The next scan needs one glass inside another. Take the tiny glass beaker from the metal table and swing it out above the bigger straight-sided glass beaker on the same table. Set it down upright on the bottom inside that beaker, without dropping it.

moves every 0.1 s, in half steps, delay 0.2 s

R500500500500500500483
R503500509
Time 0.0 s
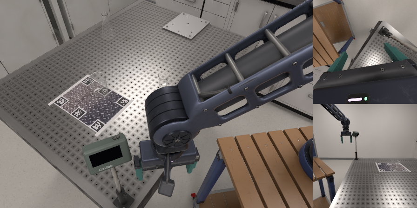C550 R508633304500600500401500485110e613508321

R510504526500500500465
R520510557
R530516589500500500479
R534522618
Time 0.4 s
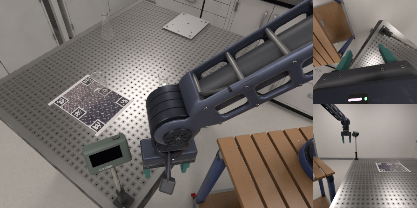C550 R508633306500600500401500485075e613508321

R534524637500500500483
R528528648
R523528652500500500483
R516530654
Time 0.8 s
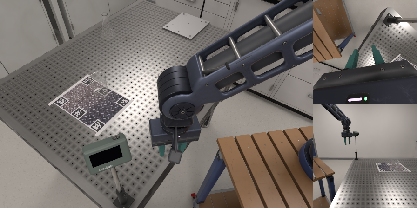C550 R513636322500600500401500485040e616507326

R509530654500500500485
R504530657e471510533
R499530655500500500495
R494530656
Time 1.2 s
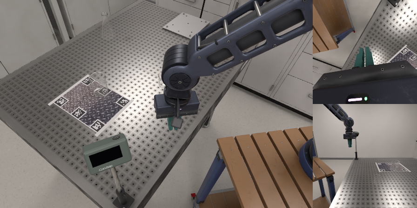C550 R515641345500600499401500484005e615507332

R494532656
R494532656
R494532656
R492532655
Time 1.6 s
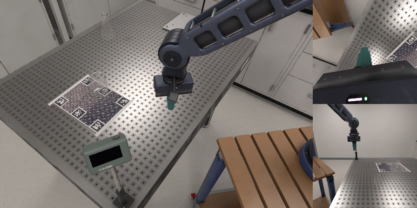C550 R515645369500600499401500484000e609509337

R492532655
R492532655502500501500
R492532655
R492532655
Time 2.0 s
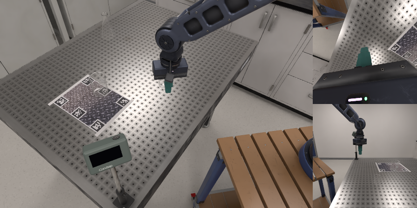C550 R514650392500600499401500484000e602513346

R492536655e444544568
R493544651
R495554647
R495566635
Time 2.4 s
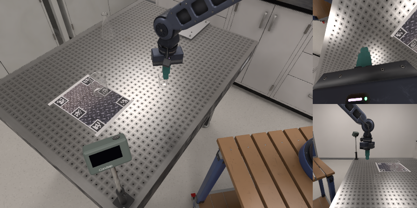C550 R512655415500600500401500484000e594518356

R495578614
R497578581
R499566550
R498544525
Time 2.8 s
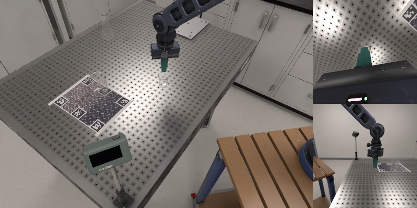C550 R511665435500600500401500484000e585527368

R499524510
hold
hold
hold
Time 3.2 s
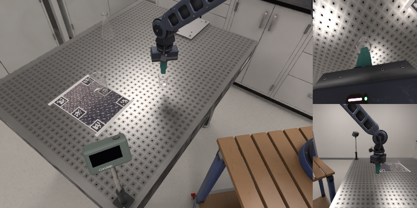C550 R511672439500600500401500484000e580532374

R501502498
R500516500
R502530501
R501548503
R502556501
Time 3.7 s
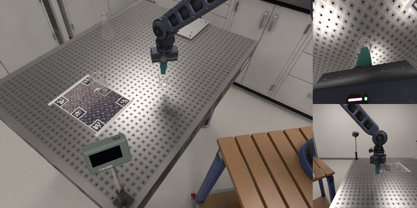C550 R511673439500600500401500484000e580532374

R500552500
R500540500500500500512
hold
R500512500
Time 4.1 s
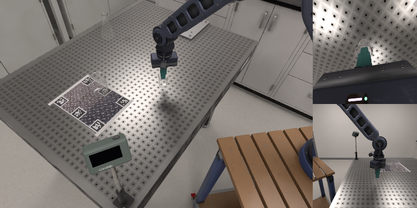C550 R511681439500600500401500484000e577536376

hold
hold
hold
R500484500
R500464500
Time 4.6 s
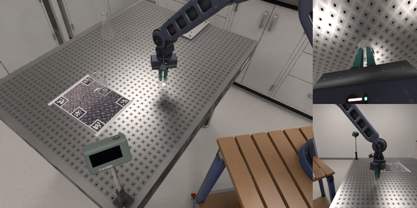C550 R511683439500600500401500484010e576537377

R492428499
R482398496
R460380493
R439374489
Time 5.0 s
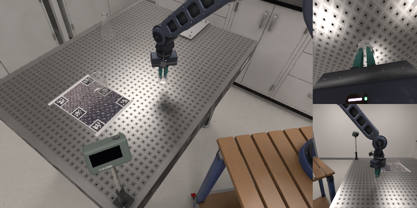C550 R511677439500600500401500484010e578535376

R411388484
R389406479
R371432477e450532480
R359452474
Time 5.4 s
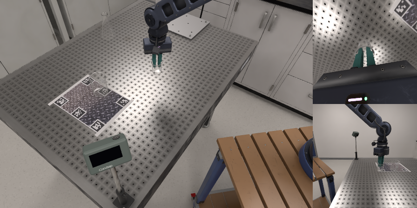C550 R502659438500600500401500484010e581530371

R353470474
R349484473
R349492475
R347498472
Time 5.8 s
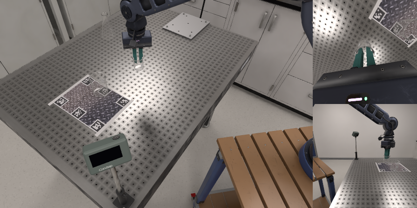C550 R481652434500600500401500484010e573536369

R349500473
R349502473
R359510474
R375520477
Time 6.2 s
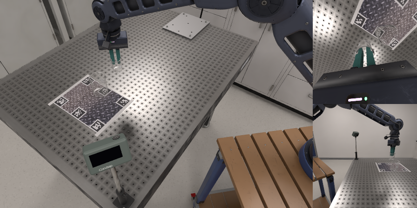C550 R458651430500600500401500484010e561549369

R411528484
R444530491
R472522495
hold
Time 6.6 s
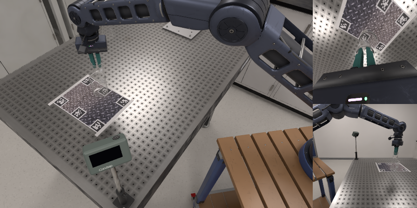C550 R440654427500600500401500484010e549565371

hold
hold
hold
hold
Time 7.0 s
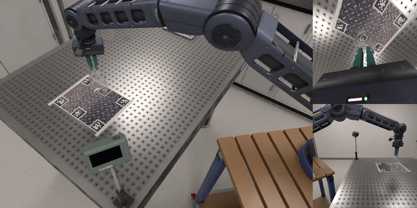C550 R438656427500600500401500484010e547569371

R502514501
R504532501
R504556501
R501572503
R499584502
R500588500
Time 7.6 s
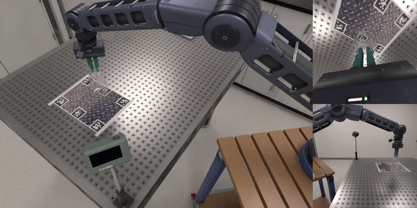C550 R438660427500600500401500484010e546570372

R500586500
R501580498
R500564500
R500544500e489520496
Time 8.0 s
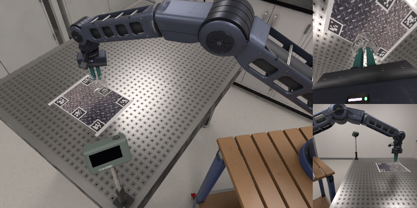C550 R438673427500600500401500484010e544575373

R500528500
R500518500
hold
hold
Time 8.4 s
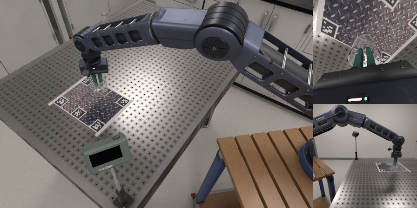C550 R438681427500600500401500484010e542578373

R500502500
hold
hold
R500502500500500500495
R500502500500500500495
R500502500500500500495
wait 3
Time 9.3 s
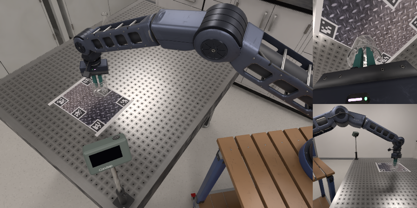C550 R438682427500600500401500484010e542579372

R500492500
R500482500
R500470500
R500458500
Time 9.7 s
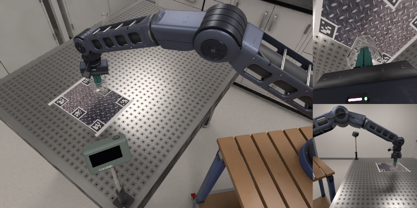C550 R438682427500600500401500484001e542579372

R502438501
R502412501
R509388497500500500540
R522372490500500500540
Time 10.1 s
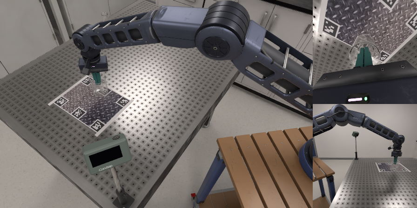C550 R438677427500600500401500484001e543576372

R539372483500500500540
R554378475500500500540
R559396475500500500540
R552418477501500498540
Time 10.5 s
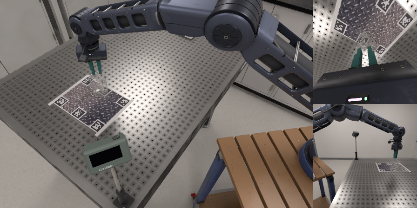C550 R440660426500600500401500484028e548567370

R537446484501500498540
R522470490501500498523
hold
hold
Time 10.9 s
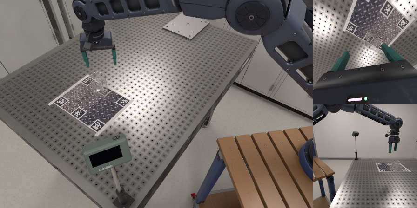C550 R448646422500600500401500484106e555554366

hold
hold
hold
hold
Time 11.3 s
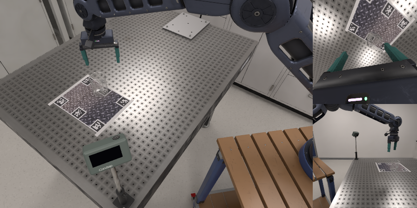C550 R450644422500600500401500484109e557552365

hold
hold
hold
hold
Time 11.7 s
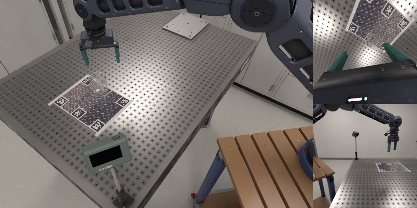C550 R450644422500600500401500484109e557552366

hold
hold
hold
hold
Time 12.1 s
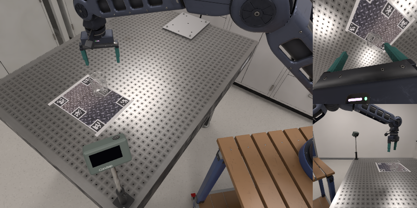C550 R450644422500600500401500484109e557552366

done
